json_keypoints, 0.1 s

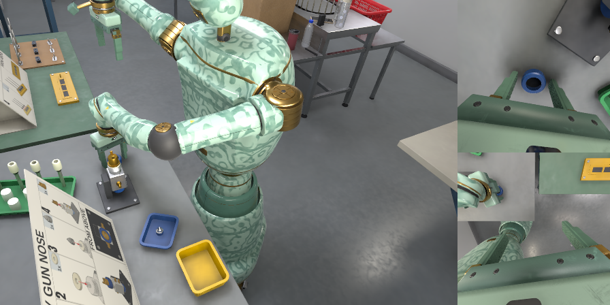R 298 -311 314, 0 1 -100, 0 -100 -1, 110. L 409 -149 14, 0 0 -100, 100 7 0, 64. Base. Camera 719 691 821, -53 -53 -66, -75 65 9
{"right": {"points": [298.8, -311.4, 434.2, 298.4, -245.6, 314.6, 298.5, -375.6, 313.7]}, "left": {"points": [408.8, -149.2, 133.8, 450.6, -146.5, 13.8, 367.2, -152.3, 13.8]}, "base": [0.0, 0.0, 0.000]}

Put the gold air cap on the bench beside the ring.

{"right": {"points": [298.8, -311.4, 434.1, 298.4, -245.6, 314.5, 298.4, -375.6, 313.7]}, "left": {"points": [408.4, -150.0, 143.3, 450.3, -148.3, 23.3, 366.7, -152.0, 23.3]}}
